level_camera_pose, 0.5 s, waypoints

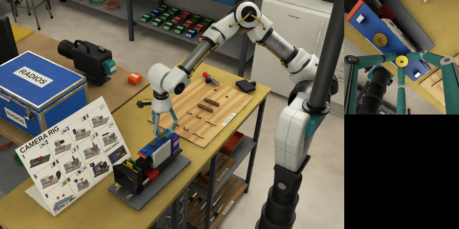R -33 1118 1215, 0 100 0, 37 0 93, 20, tips 0 -17 199, 14 9 199, -14 7 199. Base. Camera 1300, 0 64 77, 100 -1 0
R492780554500600500537500593020t500500500i500500500m500500500 B500500500

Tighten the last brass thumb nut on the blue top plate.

R492779554500600501561499579005t500503499i493497498m505497498
